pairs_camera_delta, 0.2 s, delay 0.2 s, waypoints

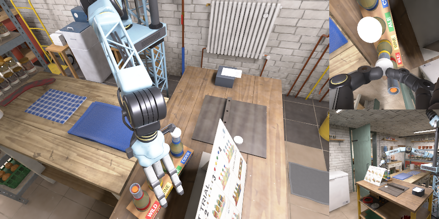R -52 193 607, -2 72 70, 58 57 -58, 4, tips 0 -14 157, 30 125 157, 0 13 159, -30 125 157. Base. Camera 776, -8 -67 -74

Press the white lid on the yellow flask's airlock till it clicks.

position x=+0 y=+9 z=+9 rotation rx=+0.0 ry=-0.2 rz=+0.0 grip=+1 thumb thumb_x=+0 thumb_y=-1 thumb_z=+1 index index_x=+0 index_y=+0 index_z=+0 middle middle_x=+0 middle_y=+0 middle_z=+1 ring ring_x=+0 ring_y=+1 ring_z=-1 | base forward=+0 left=-1 turn_left=+0.0
